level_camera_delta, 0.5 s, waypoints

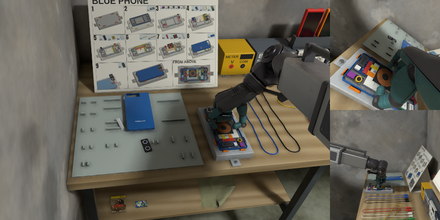R 199 558 583, -3 99 -12, -99 -4 -15, 24, tips 17 18 106, 17 78 105, 6 36 86, -8 31 78, -18 32 69. Base. Camera 588, 4 65 76, 100 -6 0

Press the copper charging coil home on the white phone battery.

R509491503505500492500t500500501i500500500m500500500r500500500l500501501 B500500500
